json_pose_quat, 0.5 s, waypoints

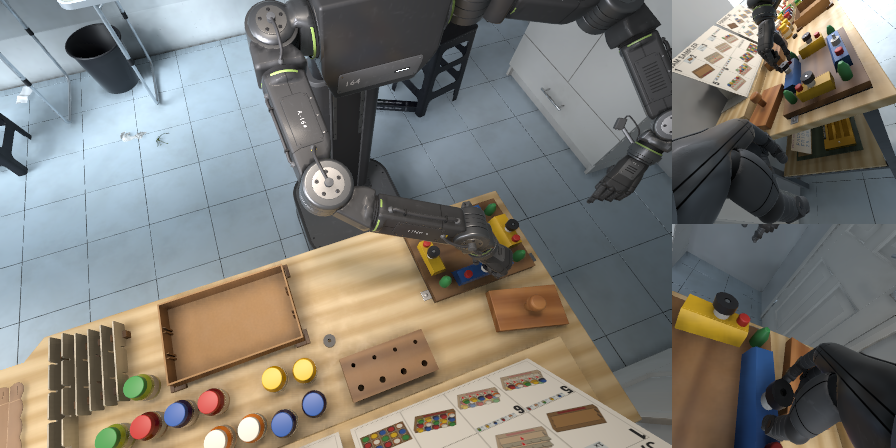R 540 135 41, 0 0 -100, 53 85 0, 21, tips 13 18 104, 14 66 106, 6 37 62, -8 34 56, -18 33 50. L 472 468 74, 0 0 -100, -51 86 0, 26, tips 13 -12 105, 13 -65 105, 5 -37 62, -8 -33 55, -18 -33 50. Base. Camera 695 -290 845, -42 14 -90, 33 94 -1
{"right": {"position": [0.540, 0.135, 0.041], "rotation": [0.000, -0.273, -0.962, 0.002], "gripper": 0.021, "thumb": [0.013, 0.018, 0.104], "index": [0.014, 0.066, 0.106], "middle": [0.006, 0.037, 0.062], "ring": [-0.008, 0.034, 0.056], "little": [-0.018, 0.033, 0.050]}, "left": {"position": [0.472, 0.468, 0.074], "rotation": [0.001, 0.264, -0.965, 0.001], "gripper": 0.026, "thumb": [0.013, -0.012, 0.105], "index": [0.013, -0.065, 0.105], "middle": [0.005, -0.037, 0.062], "ring": [-0.008, -0.033, 0.055], "little": [-0.018, -0.033, 0.050]}, "base": [0.000, 0.000, 0.000]}

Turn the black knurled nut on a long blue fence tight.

{"right": {"position": [0.566, 0.151, 0.041], "rotation": [-0.001, -0.276, -0.961, 0.001], "gripper": 0.017, "thumb": [0.013, 0.018, 0.105], "index": [0.012, 0.059, 0.106], "little": [-0.017, 0.033, 0.050]}, "left": {"position": [0.473, 0.467, 0.075], "rotation": [0.001, 0.264, -0.965, 0.000], "ring": [-0.008, -0.034, 0.056], "little": [-0.018, -0.033, 0.049]}, "base": [0.000, 0.000, -0.001]}
